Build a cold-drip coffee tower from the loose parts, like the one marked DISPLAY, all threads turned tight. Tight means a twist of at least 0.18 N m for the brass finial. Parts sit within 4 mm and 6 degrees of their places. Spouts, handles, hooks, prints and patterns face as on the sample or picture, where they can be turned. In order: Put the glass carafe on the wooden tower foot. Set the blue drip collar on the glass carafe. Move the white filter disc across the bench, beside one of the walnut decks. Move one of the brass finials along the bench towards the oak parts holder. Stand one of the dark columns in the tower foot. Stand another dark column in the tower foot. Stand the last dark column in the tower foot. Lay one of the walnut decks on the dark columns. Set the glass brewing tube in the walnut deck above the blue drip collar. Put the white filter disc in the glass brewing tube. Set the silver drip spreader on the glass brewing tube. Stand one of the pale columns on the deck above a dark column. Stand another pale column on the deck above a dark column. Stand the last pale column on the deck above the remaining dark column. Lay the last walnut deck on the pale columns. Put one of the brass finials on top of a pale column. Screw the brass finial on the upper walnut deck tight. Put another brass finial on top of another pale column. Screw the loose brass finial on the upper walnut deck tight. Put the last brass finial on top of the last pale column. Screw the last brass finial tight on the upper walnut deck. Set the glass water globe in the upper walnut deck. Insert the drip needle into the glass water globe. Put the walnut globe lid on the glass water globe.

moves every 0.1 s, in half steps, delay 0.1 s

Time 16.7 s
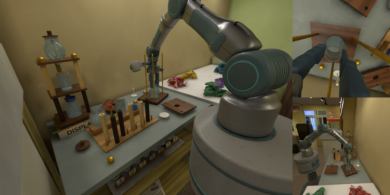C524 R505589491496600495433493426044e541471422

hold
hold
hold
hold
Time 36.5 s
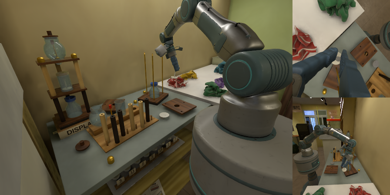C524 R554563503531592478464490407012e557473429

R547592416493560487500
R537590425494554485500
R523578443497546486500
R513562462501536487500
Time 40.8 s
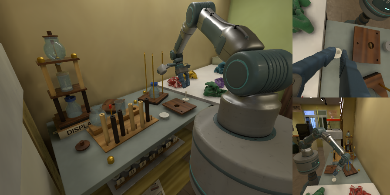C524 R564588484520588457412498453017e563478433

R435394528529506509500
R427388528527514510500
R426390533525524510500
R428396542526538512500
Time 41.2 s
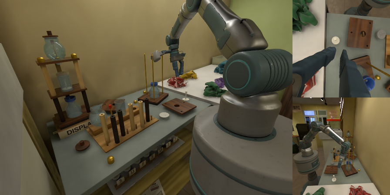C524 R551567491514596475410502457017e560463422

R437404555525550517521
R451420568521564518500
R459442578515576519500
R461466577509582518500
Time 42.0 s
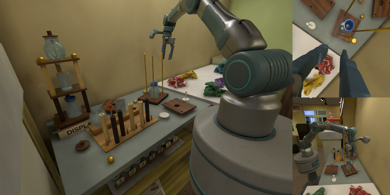C524 R530542517485599499411487544038e559467425

R426506541494584516500
R424512533492584516500
R424514525490582517500
R427516520487582515500
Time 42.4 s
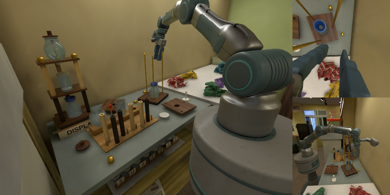C524 R513543528475597508463483591038e554477430

R429520513485582514500
R435522506485582514500
R444522497486580512500
R459518492487568507500
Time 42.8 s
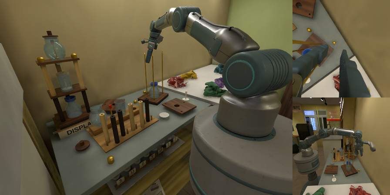C524 R499547531473595513516491598038e547484432

R475518490489552505500
R490528492494530501500
R499542496
R503568497
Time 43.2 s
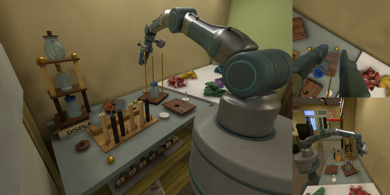C524 R491552530475595518559500581038e542484430

R503590497500500500500
R501602498
R501604498
R501604498
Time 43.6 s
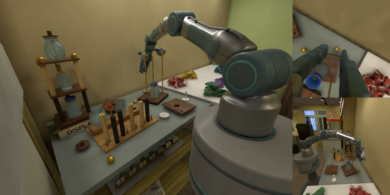C524 R491571530476596517560501580038e541489432

R501602498
R501590498
R501576498
R501550498
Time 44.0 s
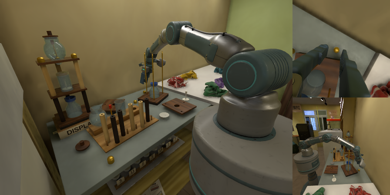C524 R491593530476596517560501580038e540499435

R501530498
R501510496
hold
R501496498
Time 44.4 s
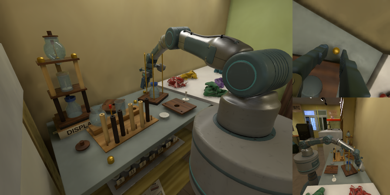C524 R491602530476595518560500580038e540503437

hold
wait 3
R503496497
hold
hold
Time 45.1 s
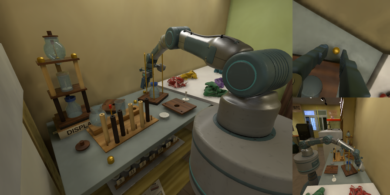C524 R491602530476595518560500580038e540503436

hold
R498514500
R493532504
R489544507
R489540507
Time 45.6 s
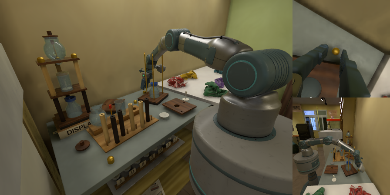C524 R490605531476595518560500580038e539507437

R493530504
R496518501502500501497
R497506497
R496498493500500500500
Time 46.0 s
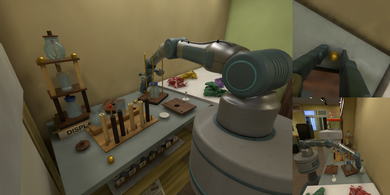C524 R489612532476595518560500580038e538515438

hold
hold
hold
R503496497500500500478
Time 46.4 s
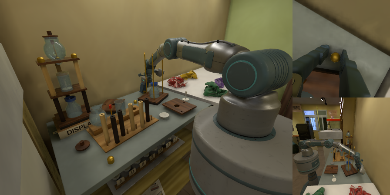C524 R488613532476595518560500580035e538515438

hold
hold
R501498496
hold
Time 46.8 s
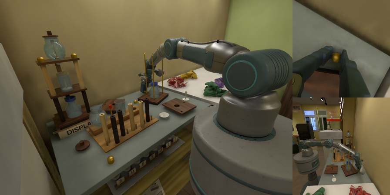C524 R488613532476595518560500580025e538516438

hold
R501480498
R501456498500498500500
R499422494500494502500
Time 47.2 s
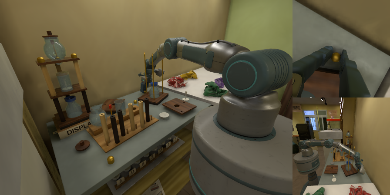C524 R488612532476596517560501580025e538515438

R496398491499492502500
R487376491497490503500
R478370485497486503500
R467376475498482500500
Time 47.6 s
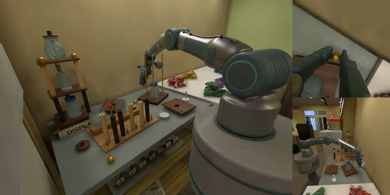C524 R487595531474595516557501582025e539503436

R459386461499478496500
R452408440499472488500
R450430422500464482500
R461456407499454478500
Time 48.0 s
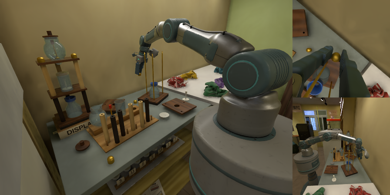C524 R478568524475596510541501591025e535493431

R477476399495444479500
R499494397490430486500
R517508401486420495500
R527518409486416501500
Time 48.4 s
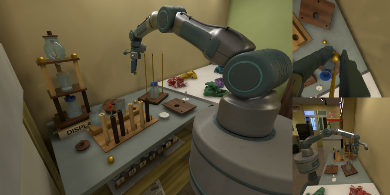C524 R472563503487599500501500600025e529482423

R531524416488416503500
R530528421491416504500
R529532425493414504500
R531536424495414505500
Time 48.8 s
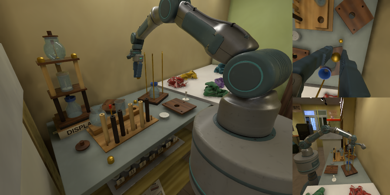C524 R477568485491598484442507581025e531473418

R533540424493416504500
R537542425493416504500
R542546426492414502500
R546550429494414499500
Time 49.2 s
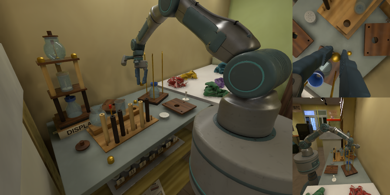C524 R483575471498597477408507538025e531469414

R549552432494416499500
R553554438492416500500
R558556442490416500500
R555558449490416500500
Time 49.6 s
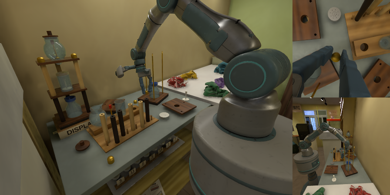C524 R494588455515596477406506467025e529466410

R549558457490420502500
R536552469492432502500
R522542480496448501500
R512528489498466500500
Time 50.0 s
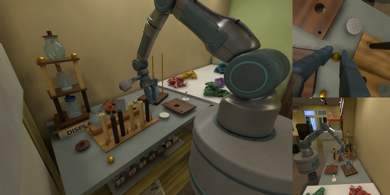C524 R504601446526595482440501420025e526467409

R505514495500480500500
hold
R502498500
hold
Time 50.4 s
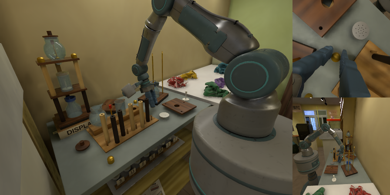C524 R505606445529595486455500411025e524468409

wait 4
R504498499
hold
hold
R502496500
hold
hold
R504502499
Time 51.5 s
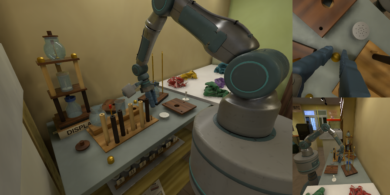C524 R505606445529595486454500411025e524468409

R504506499
R505508497
R505506497500500502500
R505506497
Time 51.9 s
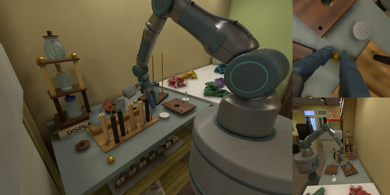C524 R506607445528595486454500411025e524469410

R503506497
R503508497
R504508499
R506506499
